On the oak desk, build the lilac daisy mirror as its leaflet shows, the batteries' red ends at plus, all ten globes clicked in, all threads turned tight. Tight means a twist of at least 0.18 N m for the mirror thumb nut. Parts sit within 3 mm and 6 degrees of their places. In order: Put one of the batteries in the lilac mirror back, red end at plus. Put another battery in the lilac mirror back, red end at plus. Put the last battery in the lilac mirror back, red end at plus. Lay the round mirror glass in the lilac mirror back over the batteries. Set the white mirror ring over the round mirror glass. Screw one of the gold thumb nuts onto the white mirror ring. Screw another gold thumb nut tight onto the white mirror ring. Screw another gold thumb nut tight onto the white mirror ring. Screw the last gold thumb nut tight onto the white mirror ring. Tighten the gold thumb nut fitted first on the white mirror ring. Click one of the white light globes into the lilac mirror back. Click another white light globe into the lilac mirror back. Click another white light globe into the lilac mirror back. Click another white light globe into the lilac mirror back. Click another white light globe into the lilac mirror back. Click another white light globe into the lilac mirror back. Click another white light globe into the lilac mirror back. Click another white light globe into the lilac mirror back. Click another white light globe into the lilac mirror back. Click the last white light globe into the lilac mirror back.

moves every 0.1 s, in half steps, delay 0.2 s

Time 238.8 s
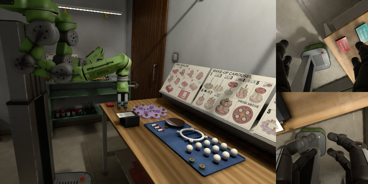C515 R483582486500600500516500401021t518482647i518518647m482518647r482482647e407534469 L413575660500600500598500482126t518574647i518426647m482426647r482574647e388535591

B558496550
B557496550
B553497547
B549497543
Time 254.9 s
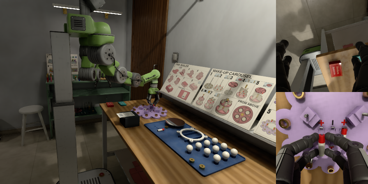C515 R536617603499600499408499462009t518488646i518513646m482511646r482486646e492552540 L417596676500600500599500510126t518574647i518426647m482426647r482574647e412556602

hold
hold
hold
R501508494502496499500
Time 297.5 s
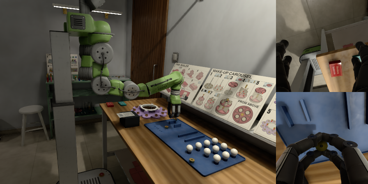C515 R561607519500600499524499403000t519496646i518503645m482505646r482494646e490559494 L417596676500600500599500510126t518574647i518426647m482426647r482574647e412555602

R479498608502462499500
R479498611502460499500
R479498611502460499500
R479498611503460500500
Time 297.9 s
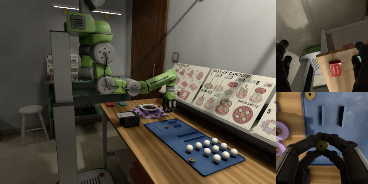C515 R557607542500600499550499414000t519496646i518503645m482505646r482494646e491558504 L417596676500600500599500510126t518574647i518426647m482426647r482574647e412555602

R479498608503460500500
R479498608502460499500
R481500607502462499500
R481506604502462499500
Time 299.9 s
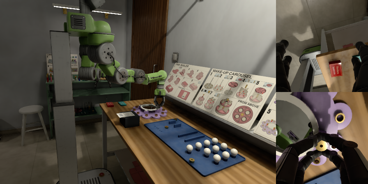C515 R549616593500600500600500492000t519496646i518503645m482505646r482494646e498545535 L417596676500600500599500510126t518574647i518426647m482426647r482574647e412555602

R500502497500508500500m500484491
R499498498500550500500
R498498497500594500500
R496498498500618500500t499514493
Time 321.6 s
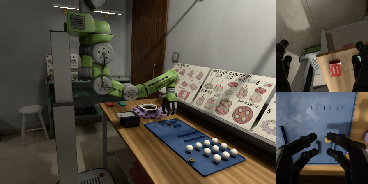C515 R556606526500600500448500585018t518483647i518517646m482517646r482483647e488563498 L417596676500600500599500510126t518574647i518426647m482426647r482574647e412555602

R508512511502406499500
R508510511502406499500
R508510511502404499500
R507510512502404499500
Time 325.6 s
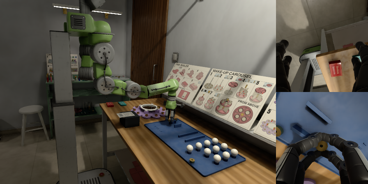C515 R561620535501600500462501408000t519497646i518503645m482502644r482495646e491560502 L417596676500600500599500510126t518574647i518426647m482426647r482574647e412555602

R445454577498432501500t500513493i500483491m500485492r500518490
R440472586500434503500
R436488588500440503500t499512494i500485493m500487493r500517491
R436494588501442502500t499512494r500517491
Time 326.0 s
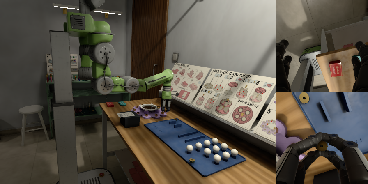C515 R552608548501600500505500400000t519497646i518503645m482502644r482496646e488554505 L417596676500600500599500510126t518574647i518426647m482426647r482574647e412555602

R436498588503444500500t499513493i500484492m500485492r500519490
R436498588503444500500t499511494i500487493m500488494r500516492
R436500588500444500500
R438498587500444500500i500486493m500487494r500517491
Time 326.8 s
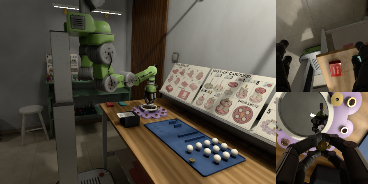C515 R526607586500600499577500436000t519497646i518503645m482502645r482495647e481549522 L417596676500600500599500510126t518574647i518426647m482426647r482574647e412555602

R443508578503450500500t499511494
R450516570503456500500i500486493m500488494
R465522549503468500500t499509495i500488494m500490495r500514493
R480524527502482499500t499510495i500486493m500488494r500516492
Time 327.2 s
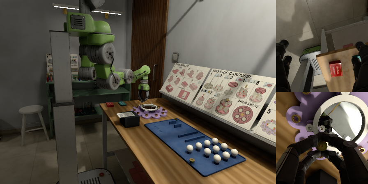C515 R514609603500600499595500468000t519497646i518503646m482502644r482496647e479546533 L417596676500600500599500510126t518574647i518426647m482426647r482574647e412555602

R490518510502492499500t499512494i500484492m500486493r500518490
R497508502
Rt500508496i500491496m500493497r500511494
Rt500507496
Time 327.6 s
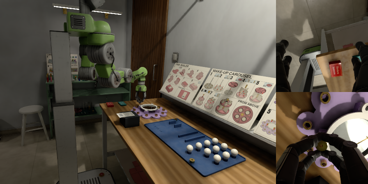C515 R510613609500600499598500480000t519496646i518503645m482502644r482496647e477545539 L417596676500600500599500510126t518574647i518426647m482426647r482574647e412555601

hold
Rt499508496i500489495m500490496r500512494
R498500497500496500500t499509496i500488494m500489495r500513493
R499502496500472500500
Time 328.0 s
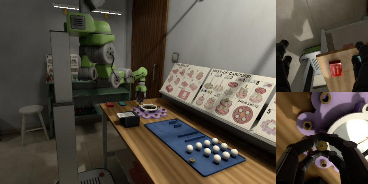C515 R510613609500600500598500480000t519497646i518503646m482503645r482496646e477546539 L417596676500600500599500510126t518574647i518426647m482426647r482574647e412555602

R500506497501450502500t499508496i500489494m500491495r500512494
R500510497501444502500i500488494m500490495
R500512497500452500500t499510495i500486493m500488494r500515493e501512502 Le500498503
R500514497500470500500t500512494i500482491m500485492r500518491
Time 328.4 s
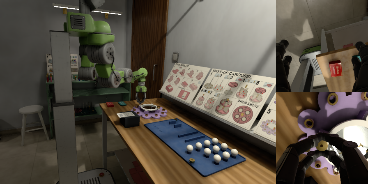C515 R510614609500600500600500503000t519497646i518504646m482503645r482496646e478545539 L417596676500600500599500510126t518574647i518426647m482426647r482574647e412555602

R498514497r500518490
R498508497t500509496i500487494m500489495r500514493
R498502497502508499500t499506497i500491495m500493497r500511494
R499498498502550499500i500491495r500510495
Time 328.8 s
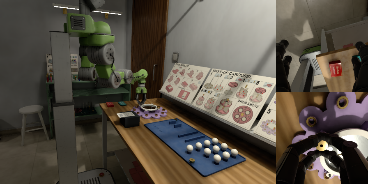C515 R510617609499600500598501521000t519497646i518504646m482502645r482495647e478547539 L417596676500600500599500510126t518574647i518426647m482426647r482574647e412555601

R498500497500594500500i500490495m500492496r500511495
R499498498500618500500t499509496i500487494m500488495r500512494
R499498498500624500500t500511495i500485493m500486493r500514493
R499500498500624500500i500485492r500514492
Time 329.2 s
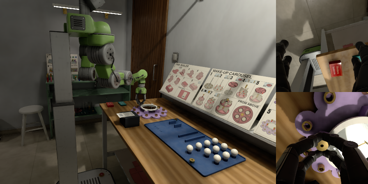C515 R510617609500600500597500477000t519497646i518504646m482504646r482497646e477549539 L417596676500600500599500510126t518574647i518426647m482426647r482574647e412555601

R499500498500626500500t500509496i500487494m500487494r500512494
R498498497500626500500t499509495
R499498498500624500500m500488494r500511494
R499500498500624500500t499508496i500489495m500489494r500510495
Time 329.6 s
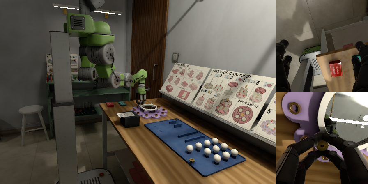C515 R510617609500600500544500410000t519497647i518504646m482504646r482497646e477553538 L417596676500600500599500510126t518574647i518426647m482426647r482574647e412555601

R498498497500624500500t499510495i500487493m500486492r500513493
R498498497500624500500t500511494i500484491m500484491r500514492
R499500498500624500500t500512494m500484492r500515492
R499498498500624500500t500513493i500482491m500482491r500517491
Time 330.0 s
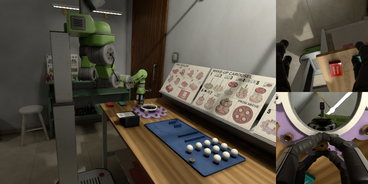C515 R510617609500600500459500409000t519496646i518504646m482504646r482497646e477556538 L417596676500600500599500510126t518574647i518426647m482426647r482574647e412555601

R498498497500624500500t499514493
R498498497500624500500t499513493
R499498498500626500500t499512494i500484492m500484492r500515492
R500498497500626500500t499511495i500485493m500486493r500514493
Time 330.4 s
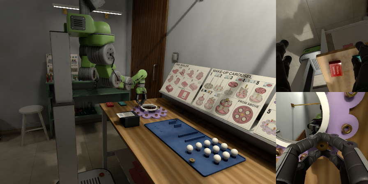C515 R510618609500600500403500474000t519496647i518504646m482504646r482498646e477559539 L417596676500600500599500510126t518574647i518426647m482426647r482574647e412555601

R498498497500624500500
R498498497501624502500t500510495i500487493m500487493r500512494
R498498497501624502500t500509496i500489495m500489495r500510495
R499498496500624500500i500489494
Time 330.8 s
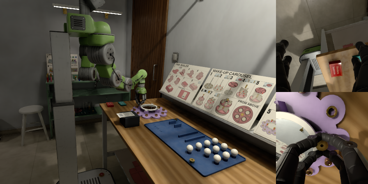C515 R510617609500600500419501558000t519496647i518504646m482504646r482498646e477561539 L417596676500600500599500510126t518574647i518426647m482426647r482574647e412555601

R498498497500624500500t499510495i500487494m500488494r500512494
R498498497500626500500t499510495i500488494m500489494r500510495
R498498497500624500500i500487494m500488494
R499498498500618500500t500511494i500486493m500486493r500511494
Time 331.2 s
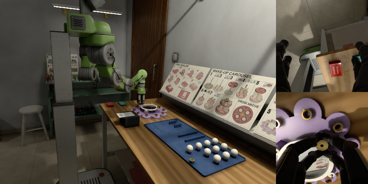C515 R510617609500600500493500600000t519495647i518505647m482505646r482498646e478563539 L417596676500600500599500510126t518574647i518426647m482426647r482574647e412555601

R499498498500606500500t500512494i500485492m500485493r500512493
R498498497502574499500i500484492r500513493
R498498497502538499500t500514493i500482491m500483491r500516492
Rt499512494i500485492m500485492r500513493
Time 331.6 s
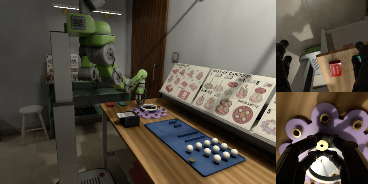C515 R510618609500600500567501575000t519495647i518505646m482505646r482498645e478564539 L417596676500600500599500510126t518574647i518426647m482426647r482574647e412555601

R499498498500504500500t499510495i500488494m500488494r500510495
hold
Ri500487494m500487494r500510495
R499498498500498500500
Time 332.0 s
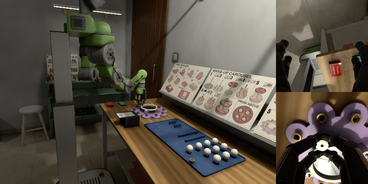C515 R510618609500600500574500567000t519495647i518505646m482505646r482498645e478564539 L417596676500600500599500510126t518574647i518426647m482426647r482574647e412555601

R499498498500496500500t500504497i500494496m500494496r500503497
R499498498500492500500t500491499i500507499m500508499r500489500
R499498498500482500500t500483499i500517500m500518500r500480501
R499496498500466500500t500484500i500518501m500520501r500478502
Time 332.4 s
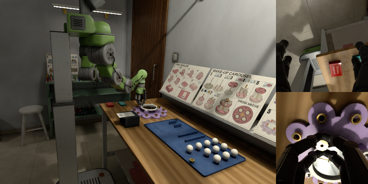C515 R510618609500600500573500569000t519494647i518506646m482504646r482497645e478564539 L417596676500600500599500510126t518574647i518426647m482426647r482574647e412555601

R499498498500434500500i500514502m500515502r500482502
R500500497500402500500i500506501m500506501r500494501
R499500496500384500500
R499498496500380500500m500499500r500502500
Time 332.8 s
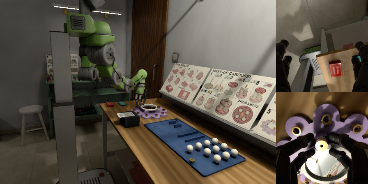C515 R510618609500600500545501589030t519477646i518523647m482523646r482475646e478563539 L417596676500600500599500510126t518574647i518426647m482426647r482574647e412555601

R500500497500380500500
R500498500500382500500
R500498500500382500500
R501498502500380500500
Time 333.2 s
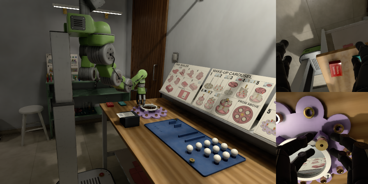C515 R510618609500600500463500593031t519477646i518524647m482523647r482476647e478562539 L417596676500600500599500510126t518574647i518426647m482426647r482574647e412555601

R500498503500380500500
R498498504500382500500
R495498504500382500500
R492498503500380500500
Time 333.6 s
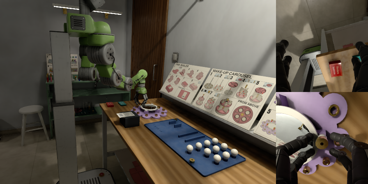C515 R510618610500600500406500533031t519477646i518524647m482523647r482476647e478560540 L417596676500600500599500510126t518574647i518426647m482426647r482574647e412555601

R490498500500380500500e497486502
R488498497501382502500e495486496 Le501500502
R486498495503382500500
R488500491502380499500
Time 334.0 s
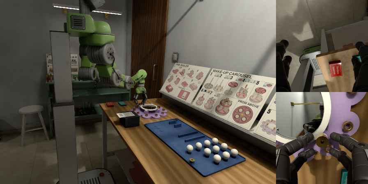C515 R509617611500600499413500451031t519477646i518524647m482523647r482476647e477558541 L417596676500600500599500510126t518574647i518426647m482426647r482574647e412555601

R489498488500380500500
R492498486500382500500
R494498485500382500500
R496498481500382500500
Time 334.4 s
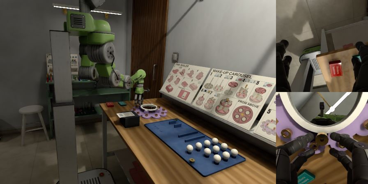C515 R507618609500600500479500402031t519477646i518524647m482523647r482477647e476557539 L417596676500600500599500510126t518574647i518426647m482426647r482574647e412555601

R500498480500380500500
R507498480500380500500
R511498484500380500500
R514498489500380500500
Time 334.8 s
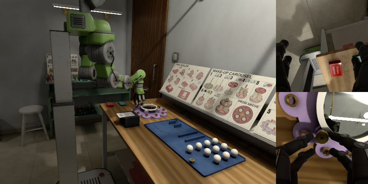C515 R506618606500600500559500419031t519477646i518524647m482523647r482477647e475557536 L417596676500600500599500510126t518574647i518426647m482426647r482574647e412555601

R517500492500382500500
R516500495500390500500t500502500i500496500m500497500r500503500
R509498496500430500500t500504500i500494500m500495500r500505500
Rt500504500m500495500r500505500
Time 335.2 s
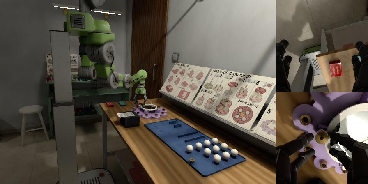C515 R510618604500600500600500491031t519477646i518524647m482523647r482477647e476554535 L417596676500600500599500510126t518574647i518426647m482426647r482574647e412555601

Rt500504500i500495500m500495500r500505500
R498498497500512500500t500502500i500499499r500504500
R492498499500550500500t500507497i500487495m500489496r500511496
R486498501500590500500t500515493i500476489m500479490r500521490e494506499 Le500502503
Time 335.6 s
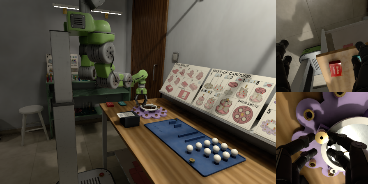C515 R511618604500600500599500511023t519480647i518519647m482517647r482482647e477553535 L417596676500600500599500510126t518574647i518426647m482426647r482574647e412555601

R482498503502612499500t500521490i500469484m500473485r500527485e493510500
R482498506502616499500t500520491m500481490r500519490e492510503
R484496509500616500500t500521491i500469485m500483491r500517491
R487496512500616500500
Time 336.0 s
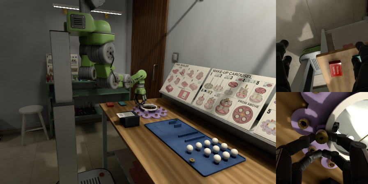C515 R508618605500600500587500450019t518482645i518517646m482505641r482495641e476554535 L417596676500600500599500510126t518574647i518426647m482426647r482574647e412555602

R491496514500618500500
R494496515502616499500
R498496514502616499500
R501496514502616499500
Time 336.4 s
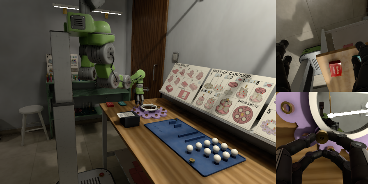C515 R506618608500600499522499402019t518483645i518518646m482505642r482495642e475556537 L417596676500600500599500510126t518574647i518426647m482426647r482574647e412556602

R505496514500616500500
R508496514500616500500
R511496512502618499500
R513496508502616499500
